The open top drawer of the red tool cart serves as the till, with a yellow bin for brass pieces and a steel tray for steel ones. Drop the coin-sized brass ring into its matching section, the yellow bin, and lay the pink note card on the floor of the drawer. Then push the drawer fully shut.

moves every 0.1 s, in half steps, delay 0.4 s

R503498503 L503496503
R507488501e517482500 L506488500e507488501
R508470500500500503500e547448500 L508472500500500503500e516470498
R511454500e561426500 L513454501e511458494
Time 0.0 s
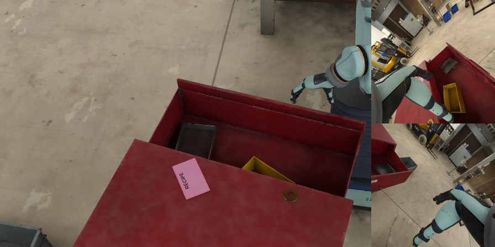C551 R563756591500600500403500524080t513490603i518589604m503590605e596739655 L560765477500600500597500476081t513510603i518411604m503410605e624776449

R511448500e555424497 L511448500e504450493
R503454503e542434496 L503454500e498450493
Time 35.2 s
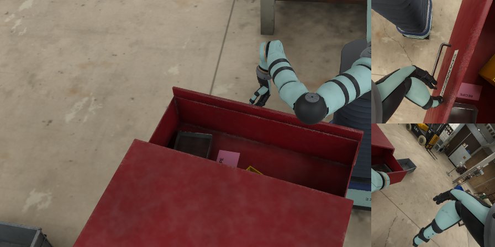C551 R564744592500600500403500524080t513490603i518589604m503590605e614715654 L522827525435550443462413467028t511479604i517439605m503439605e561775476

L466496414
L466496414
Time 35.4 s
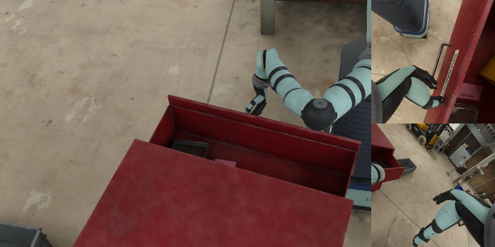C551 R563744591500600500403500524080t513490603i518589604m503590605e614715654 L516828514435550443462414467029t511480604i517439605m503439605e568775468

L464496416t504506501
L466496417
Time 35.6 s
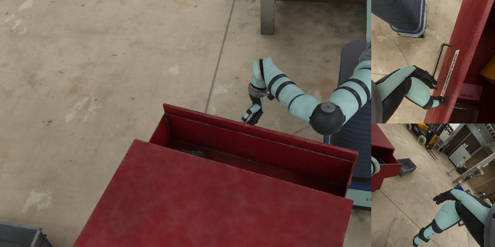C551 R563744591500600500403500524080t513490603i518589604m503590605e614715654 L513828507435550443462414467029t512480604i517439605m503439605e570775466

L469496423
L478494440t503506501
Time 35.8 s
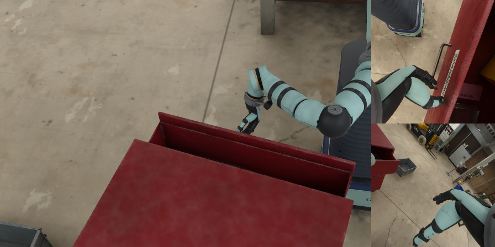C551 R563744591500600500403500524080t513490603i518589604m503590605e614715654 L509828498435550443462414467029t512481604i517439605m503439605e574774463

L485494458
L488494469t502504501
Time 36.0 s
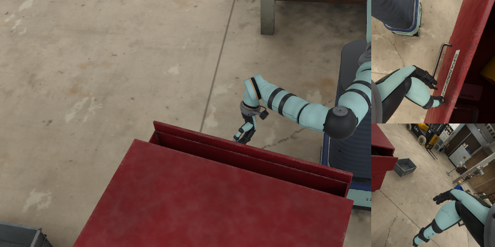C551 R564744591500600500403500524080t513490603i518589604m503590605e614715654 L505828488435550444462414467029t513481604i517439605m503439605e577773461

L490496473
L491496475t501504501
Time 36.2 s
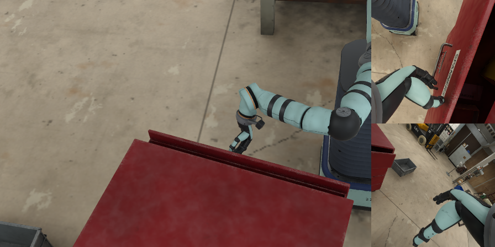C551 R563744591500600500403500524080t513490603i518589604m503590605e614715654 L501828478435550443462414467031t514482604i517439605m503439605e580773460

L492496479
L495498485t501505501
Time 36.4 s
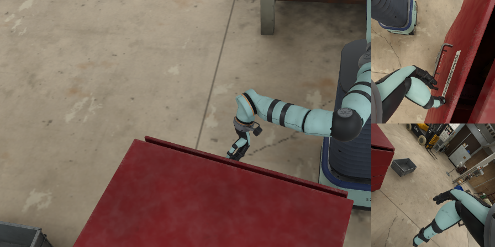C551 R563744591500600500403500524080t513490603i518589604m503590605e614715654 L500828475435550444462414467031t514483605i517439605m503439605e580773459

L495502487
Lt503509501
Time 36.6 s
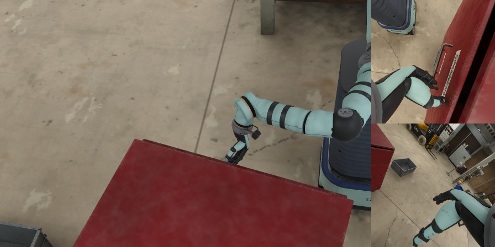C551 R564744591500600500403500524080t513490603i518589604m503590605e614715654 L498828471435550443462413467031t514482605i517439605m503439605e580773459

Lt504510501
L496502493t504513501i500498501m500498501
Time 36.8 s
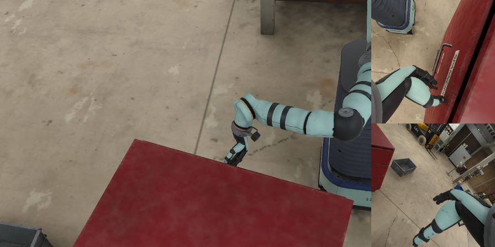C551 R564743592500600500403500524080t513490603i518589604m503590605e614715654 L498827470434550443462413467027t512479604i517439605m503439605e580773459

L500502503t505520500i500493500m500492500
L507500518t505525499i500491500m500490500
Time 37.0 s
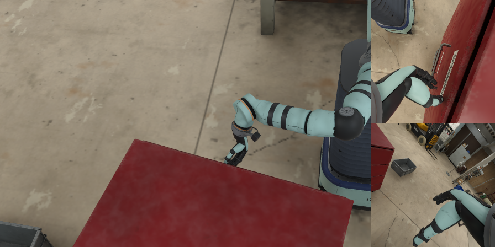C551 R564743592500600500403500524080t513490603i518589604m503590605e614715654 L498827470434549443463413468027t511478604i517439605m503439605e580773459

L518488539t504525499
L527474553t503518498m500496500
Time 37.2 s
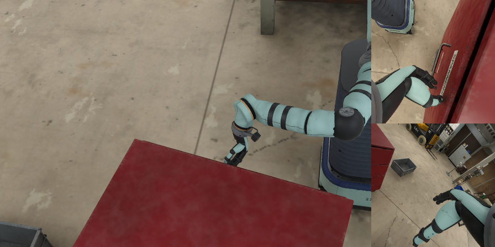C551 R564743592500600500403500524080t513490603i518589604m503590605e614716654 L498827470434549443463413468027t511478604i517439605m503439605e580773459

L530462559t498498500
L527454556t497490501
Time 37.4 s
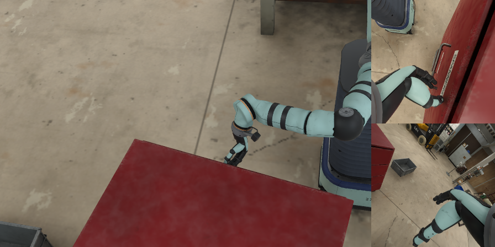C551 R563744592500600500403500524080t513490603i518589604m503590605e614716654 L498827471434550443462413468031t512481604i517437605m503437605e580773459

L519462543t497488501
L513474529
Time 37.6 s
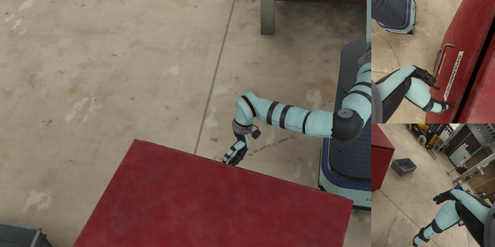C551 R563744591500600500403500524080t513490603i518589604m503590605e614715654 L500826476434550443462413467059t516501604i517431605m503430605e580772459

L507486515
hold
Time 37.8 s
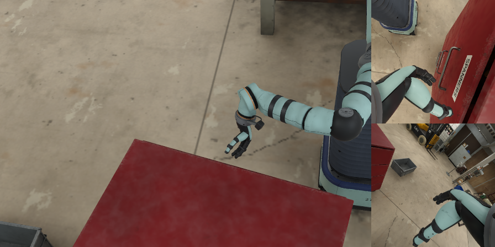C551 R563744591500600500403500524080t513490603i518589604m503590605e614715654 L502823480434550443463413467062t516504603i517430605m503429605e580772460

hold
hold
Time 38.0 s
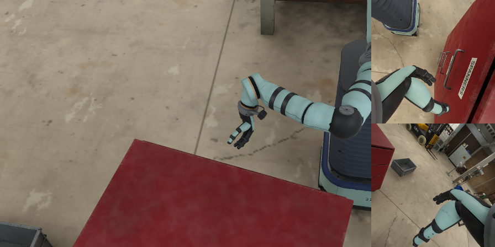C551 R564743592500600500403500524080t513490603i518589604m503590605e614715654 L504819485434550443462413467054t514496604i517430605m503429605e579771460

hold
hold
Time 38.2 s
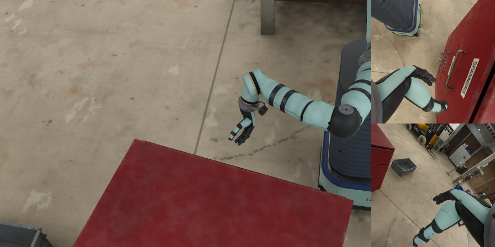C551 R563744591500600500403500524080t513490603i518589604m503590605e614715654 L505818487435550443462413467051t513493604i517430605m503429605e579770461

hold
hold
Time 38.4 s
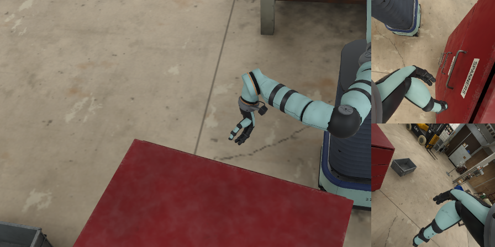C551 R563744591500600500403500524080t513490603i518589604m503590605e614715654 L505818487435550443462413467051t513493604i517430605m503429605e579770461

hold
hold
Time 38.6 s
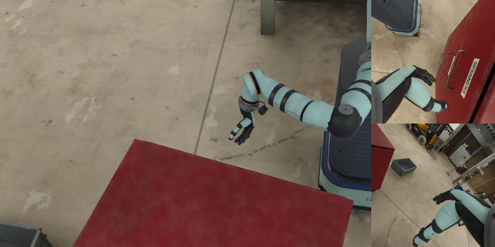C551 R563744591500600500403500524080t513490603i518589604m503590605e614715654 L505818487435550443462413467051t513493604i517430605m503429605e579770461

hold
hold
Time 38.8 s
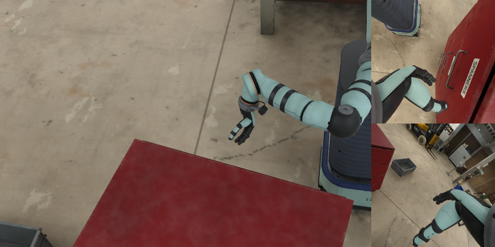C551 R563744591500600500403500524080t513490603i518589604m503590605e614715654 L505818487435550443462413467051t513493604i517430605m503429605e579770461

hold
hold
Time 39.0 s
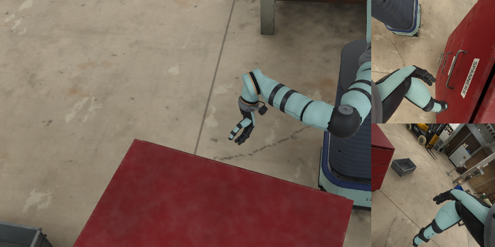C551 R563744591500600500403500524080t513490603i518589604m503590605e614715654 L505818487435550443462413467051t513493604i517430605m503429605e579770461

done
